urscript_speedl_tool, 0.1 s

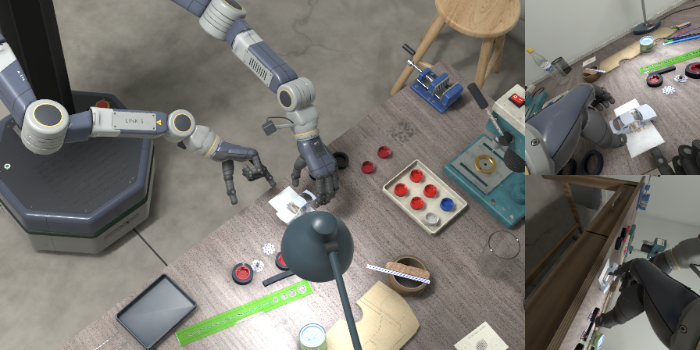R 93 1701 1004, 42 51 -75, 86 5 51, 63, tips 15 -6 124, 15 100 125, 6 44 74, -10 40 66, -22 39 59. L 221 1690 998, -10 95 -29, -64 16 75, 64, tips 15 -7 125, 21 -87 126, 4 -86 125, -12 -86 122, -27 -86 109. Camera 1747, 6 85 52, 100 -7 0

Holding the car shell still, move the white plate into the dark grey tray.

speedl(in_tool([-0.019, 0.038, 0.100, -0.36, -0.44, -0.18]), a=5) # right
rq_move(89) # right
set_thumb([0.000, 0.000, 0.000]) # right
set_index([0.000, 0.000, 0.000]) # right
set_middle([0.000, 0.000, 0.000]) # right
set_ring([0.000, 0.000, 0.000]) # right
set_little([0.000, 0.000, 0.000]) # right
speedl(in_tool([-0.003, 0.012, 0.084, -0.05, 0.04, -0.01]), a=5) # left
rq_move(104) # left
set_thumb([0.001, -0.023, 0.000]) # left
set_index([0.000, 0.023, 0.000]) # left
set_middle([0.000, 0.019, 0.000]) # left
set_ring([0.000, 0.019, 0.000]) # left
set_little([0.000, 0.016, 0.003]) # left
